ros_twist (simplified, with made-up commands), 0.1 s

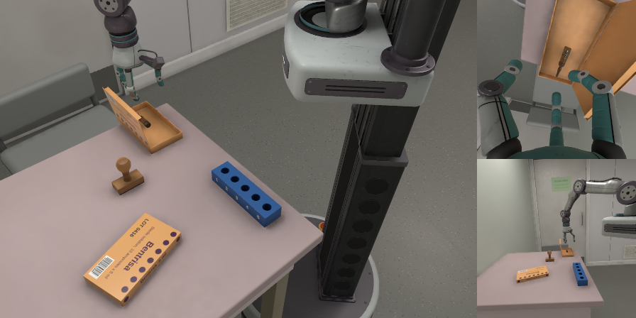R 488 -13 978, -5 0 -100, 83 55 -4, 59, tips 0 -57 123, 23 13 123, -23 13 123. Camera 184 796 1563, 5 -71 -70, -100 -8 0

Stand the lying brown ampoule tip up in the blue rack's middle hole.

twist: {linear: {x: 0.004, y: -0.001, z: -0.063}, angular: {x: 0.05, y: 0.12, z: 0.02}}
gripper: {position: 0.023}
thumb: {thumb_x: 0.000, thumb_y: 0.130, thumb_z: -0.020}
index: {index_x: -0.133, index_y: -0.077, index_z: -0.080}
middle: {middle_x: 0.133, middle_y: -0.077, middle_z: -0.080}
